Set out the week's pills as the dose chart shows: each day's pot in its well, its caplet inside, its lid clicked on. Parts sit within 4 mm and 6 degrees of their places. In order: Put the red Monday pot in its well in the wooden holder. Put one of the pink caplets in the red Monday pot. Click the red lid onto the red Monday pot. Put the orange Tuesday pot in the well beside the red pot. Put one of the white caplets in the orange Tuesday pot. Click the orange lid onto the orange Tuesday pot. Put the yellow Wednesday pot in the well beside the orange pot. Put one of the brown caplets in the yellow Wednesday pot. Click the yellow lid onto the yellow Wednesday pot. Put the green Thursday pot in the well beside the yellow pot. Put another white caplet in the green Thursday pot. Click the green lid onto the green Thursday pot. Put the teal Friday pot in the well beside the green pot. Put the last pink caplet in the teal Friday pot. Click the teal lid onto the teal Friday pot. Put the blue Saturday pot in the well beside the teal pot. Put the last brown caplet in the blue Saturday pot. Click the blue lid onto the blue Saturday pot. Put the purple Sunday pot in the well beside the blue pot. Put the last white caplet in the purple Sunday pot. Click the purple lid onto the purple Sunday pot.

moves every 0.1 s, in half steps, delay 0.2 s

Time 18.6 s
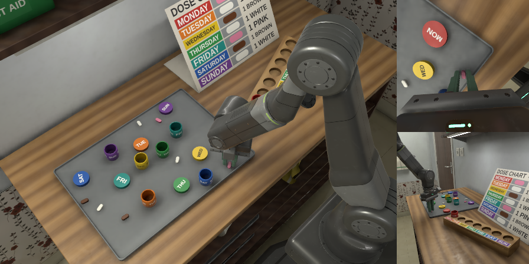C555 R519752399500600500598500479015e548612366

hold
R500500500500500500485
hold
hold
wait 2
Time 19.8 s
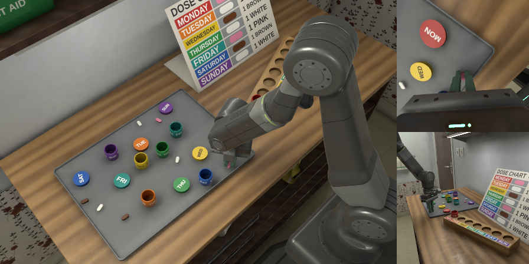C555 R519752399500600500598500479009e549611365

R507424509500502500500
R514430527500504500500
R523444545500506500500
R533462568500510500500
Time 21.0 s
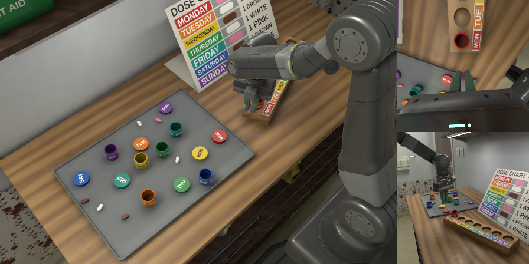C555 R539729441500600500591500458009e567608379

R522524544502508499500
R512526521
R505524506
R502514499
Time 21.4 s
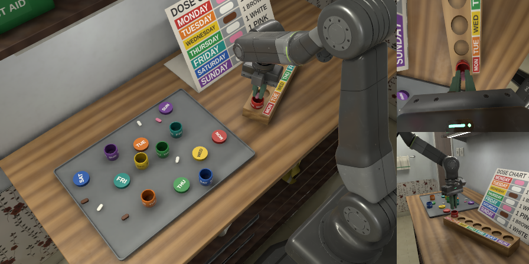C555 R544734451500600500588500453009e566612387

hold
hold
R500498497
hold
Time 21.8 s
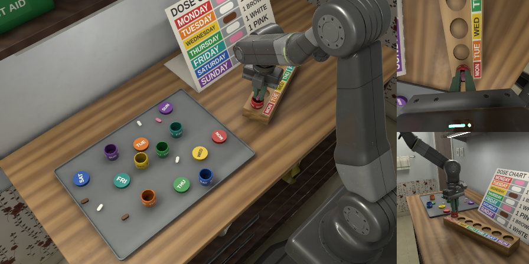C555 R544736451500600500588500453009e565613388

hold
R500498497500500500510
R500498497500500500508
hold
R502500499
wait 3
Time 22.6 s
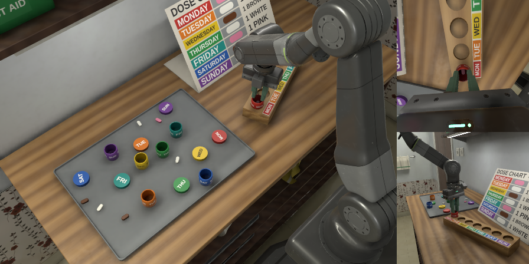C555 R544736451500600500588500453017e565613388

hold
hold
R496484495
R488470489
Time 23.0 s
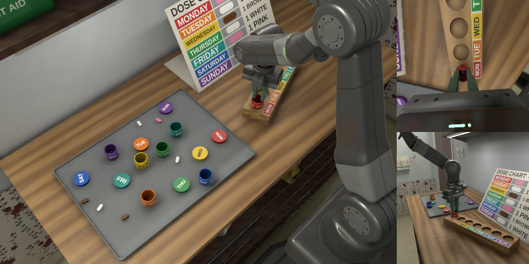C555 R544736451500600500588500453017e565613388

R474466474501496502500
R459474461500492500500
R442482449500490500500
R432490439498490501500
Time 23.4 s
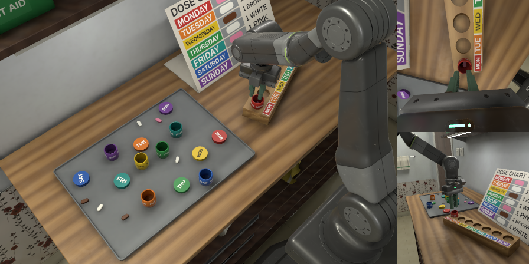C555 R538730446500600500590500456017e566610383

R428496435498490501500
R429502436500488500540
R434508440500488500540
R441516445498490501540
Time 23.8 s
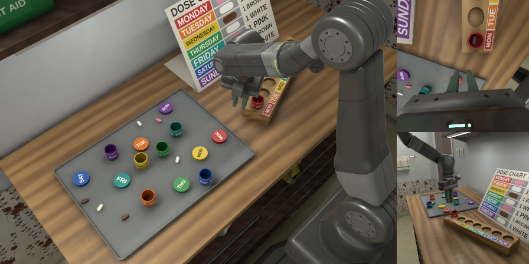C555 R521730432500600500593500464019e561609376

R454526458498494501530
R466532471500496500500
R482530481
R493522491500498503500
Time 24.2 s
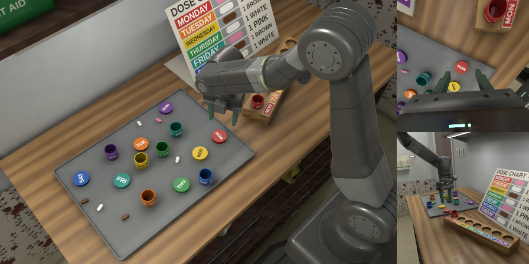C555 R513735424501600500595499468059e554611373

R500512497
hold
hold
hold
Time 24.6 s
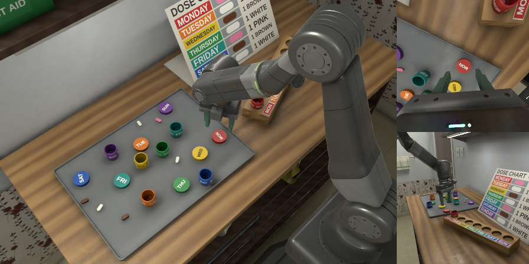C555 R511738423499600500595500469059e552612374

R504520499
R504542499
R503550500
R502546499
R502538499
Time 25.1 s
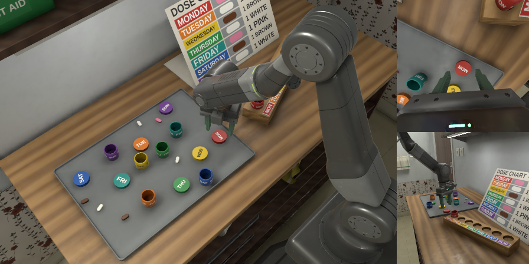C555 R512747423500600500595500469059e548615377

R502528499
R502514499
hold
hold
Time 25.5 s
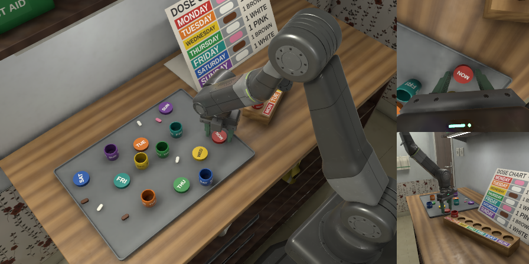C555 R512752423500600500595500469059e544618380

R502498499500500500460
R502498499500500500460
R502498499500500500460
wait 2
R500500500500500500460
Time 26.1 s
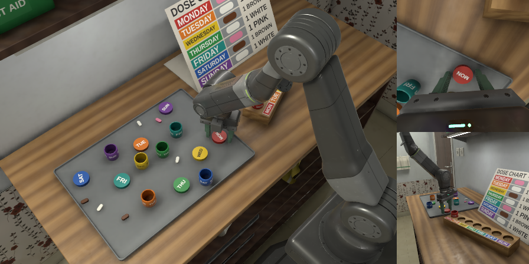C555 R512752423500600500595500469046e545618380

R500500500500500500490
R502500499500500500490
R502500499500500500490
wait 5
R502476499
R503450500
R506430501
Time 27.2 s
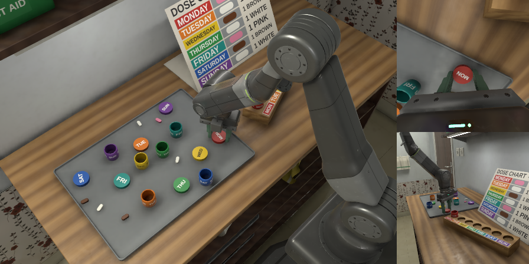C555 R512750423500600500595500469046e545618379

R509424505500502500500
R521430517500504500500
R535442528500506500500
R555458543500508500500
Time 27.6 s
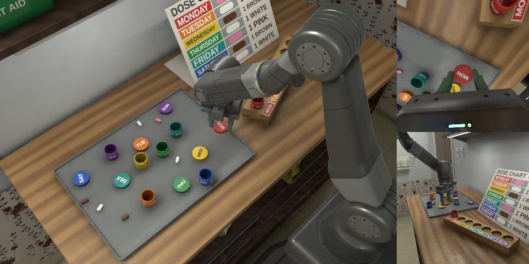C555 R514735425500600500595500468046e554611374

R572472558502510499500
R581486566502512499500
R581496566500514500500
R574504561500512500500
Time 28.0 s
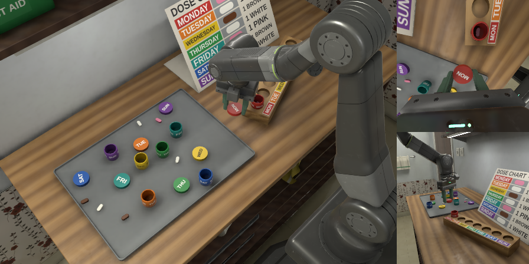C555 R528729437500600500592500461046e563609377

R564508551502510499500
R548512538502506499500
R533516525502504499500
R517520512
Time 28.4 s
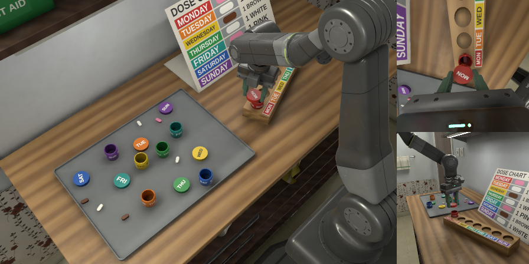C555 R542731449499600500589500454046e567610384

R507520502
R500512497
R500504497
hold
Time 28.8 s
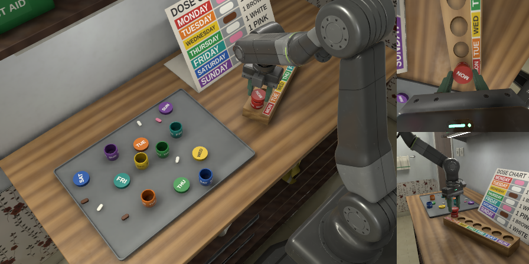C555 R543735450500600500589500453046e566612387

hold
R500506497
R500514497
R500518497
R500518497
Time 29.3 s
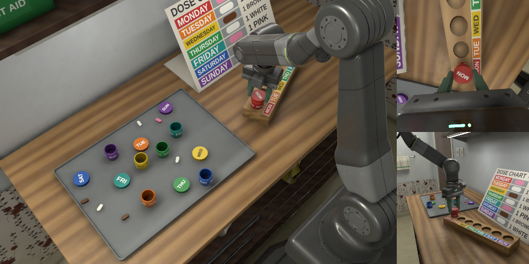C555 R543736450500600500589500453046e565613388

R500516497
R500516497
R502516499
R502514499
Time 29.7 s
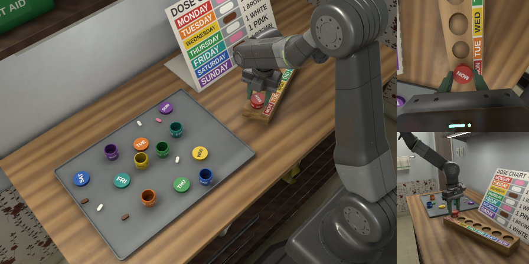C555 R543739450500600501589500454046e564613389

R502508499
R502500499
R500496497
R500492497
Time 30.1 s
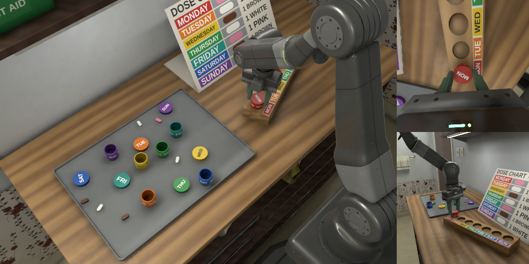C555 R543738450500600500589500453046e565613389

hold
R502494499
hold
hold
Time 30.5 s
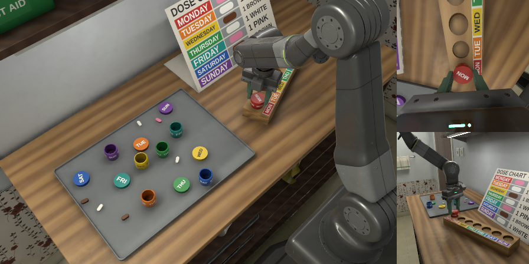C555 R543738450500600500589500453046e565613388

R502502499
R500506497500502500512
R500506497
hold
hold
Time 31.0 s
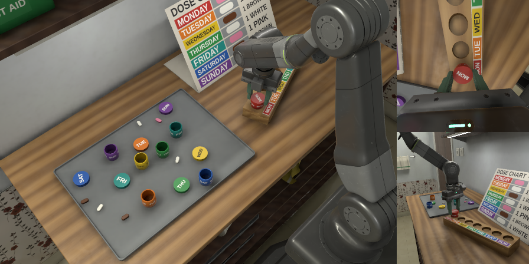C555 R543738450500600500588500453046e565613389

hold
hold
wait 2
R500480497
R498464494500498500500
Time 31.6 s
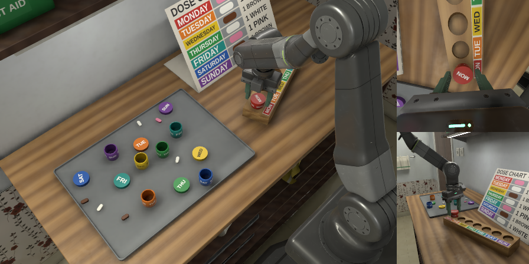C555 R543739450500600500588500453058e564613389

R486460483500496500500
R470466468500494500500
R449474449500492500500
R435484434500488500500
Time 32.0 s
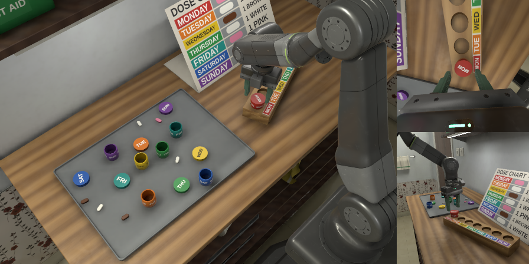C555 R538731445500600500590500456058e566610383

R426490426500488500500
R423496423498486501495
R422498421498486501500
R421498423498486501500
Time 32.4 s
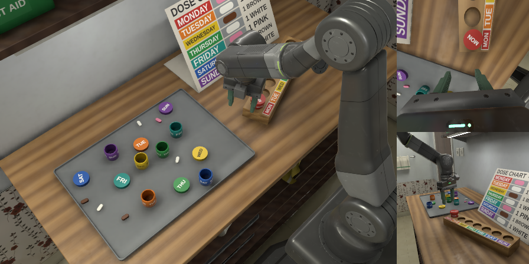C555 R523729429500600500594500465058e562608374

R421498423500486500500
R421500423500486500500
R422500421500486503500
R423500423500486503500
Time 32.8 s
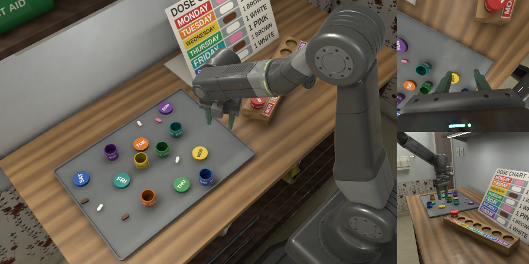C555 R507729415501600500596499473053e556608366

R423498423498486501500
R422498421498488501500
R423500423498488501500
R422500424498486501500
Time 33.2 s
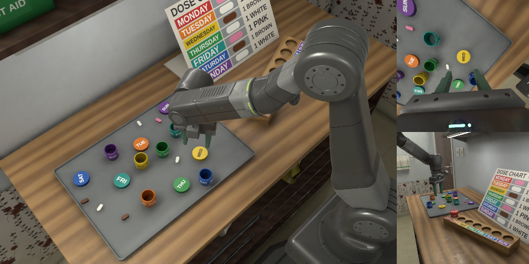C555 R488729396500600500599500484053e549610359

R423500426498486501500
R426502426500486500500
R430508428500488500500
R435514434498488501500
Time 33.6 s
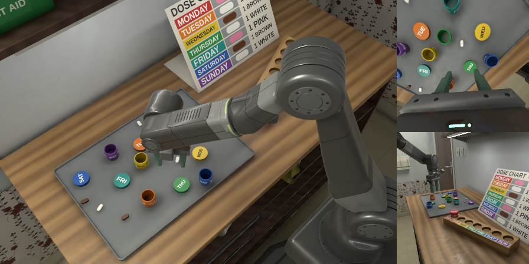C555 R472730380501600500600499494053e540614353

R448522447498490501500
R462530461498494501500
R479530476500496503500
R491524489
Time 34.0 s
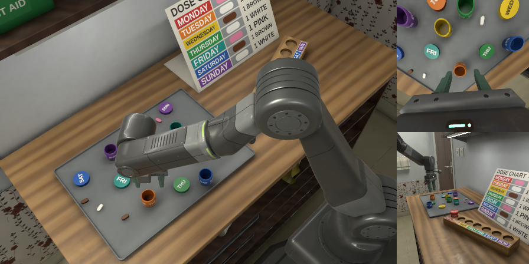C555 R461735370501600500600499500053e531619348

R500514497
R502504499500500500500
hold
hold
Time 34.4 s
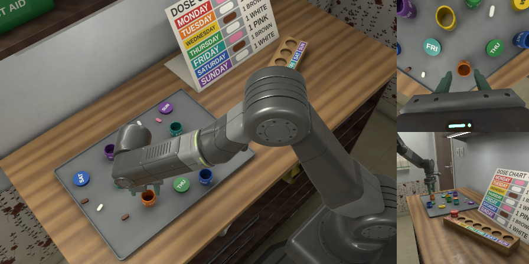C555 R460738369500600500600500501053e529621347

hold
hold
R504496502
hold
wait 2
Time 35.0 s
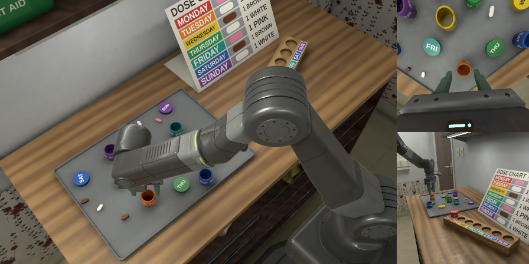C555 R460738369500600500600500501053e529621347

R506516501
R508532501
R508540501
R506536501
R503528500
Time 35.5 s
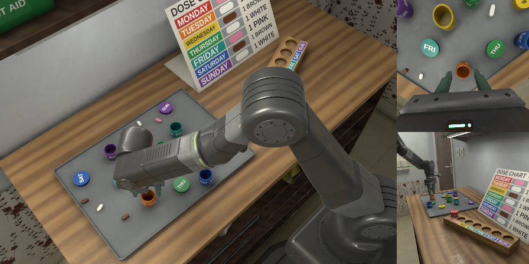C555 R461744369500600500600500501053e526623348

R502520499
R502512499
R503502500
hold
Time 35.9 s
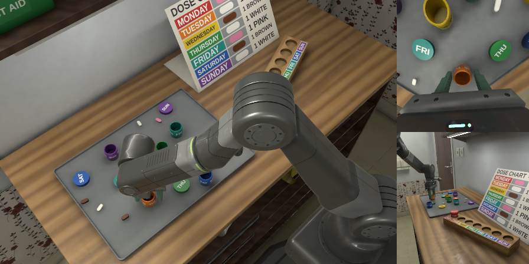C555 R461749369500600500600500501053e524625348

R503496500500500500460
R502498499500500500460
R502498499500500500460
hold
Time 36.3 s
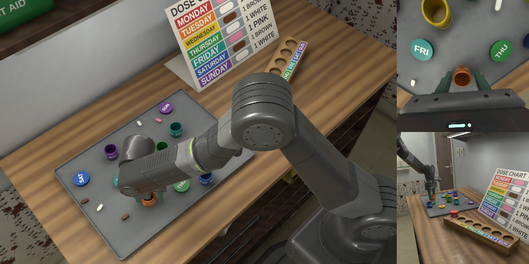C555 R461749369500600500600500501053e524625348

R503498500498500501460
R503498500498500501490
R503498500500500500490
R503498500500500500490
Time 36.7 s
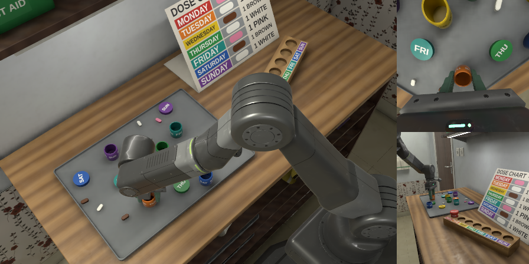C555 R461749369500600499600500501038e524625348

hold
hold
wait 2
R502474499
R503448500
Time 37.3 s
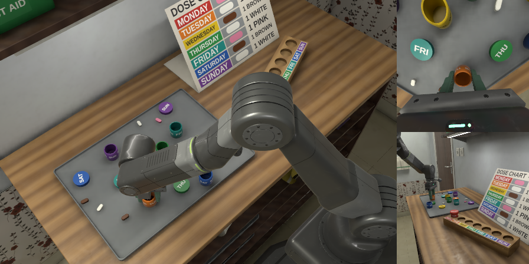C555 R461748369500600499600500501038e524625348

R505434503
R509434508
R523442523500504500500
R541454539500506500500
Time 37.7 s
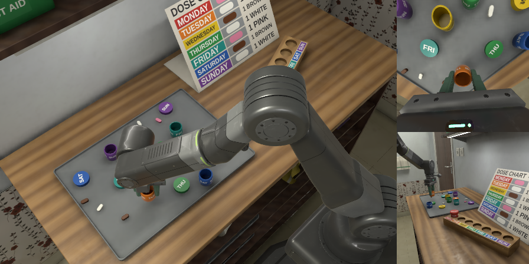C555 R462735371500600499600500501038e531620348

R560468560500510500500
R571480574502512499500
R580492582502512499500
R583496582500512500500
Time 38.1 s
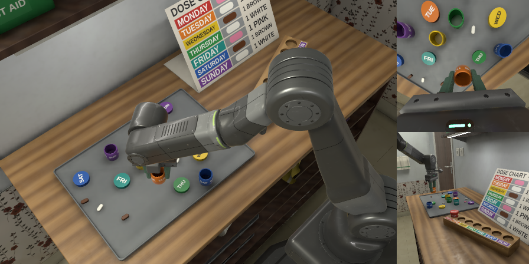C555 R475729384500600500600500493038e540614353

R583498582500512500500
R582498583502514499500
R582498583502514499500
R582500583502512499500
